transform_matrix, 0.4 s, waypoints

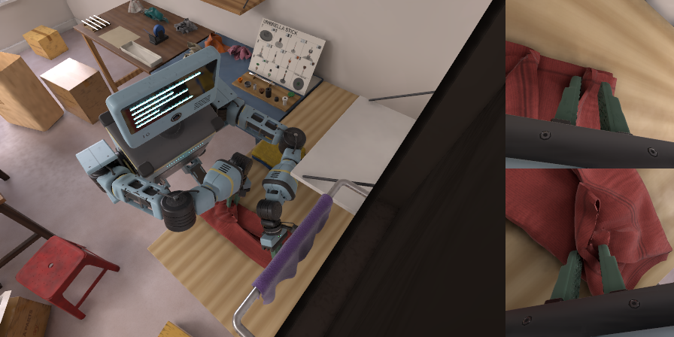R 348 60 823, 6 -37 -93, -29 -90 34, 22. L 640 40 805, 53 -27 -80, 17 -89 42, 22. Base. Camera 849 -224 1854, -45 37 -81, 67 74 -4
right matrix: 0.956 -0.287 0.065 0.348 -0.243 -0.895 -0.373 0.060 0.165 0.341 -0.926 0.823; gripper: 0.022
left matrix: 0.829 0.170 0.533 0.640 0.359 -0.892 -0.275 0.040 0.429 0.419 -0.800 0.805; gripper: 0.022
base: 0.000 0.000 0.000

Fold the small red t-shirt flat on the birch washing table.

right matrix: 0.955 -0.289 0.064 0.346 -0.245 -0.894 -0.374 0.065 0.166 0.342 -0.925 0.837; gripper: 0.030
left matrix: 0.829 0.170 0.533 0.631 0.354 -0.897 -0.264 0.046 0.434 0.408 -0.804 0.817; gripper: 0.030
base: 0.000 0.000 -0.001
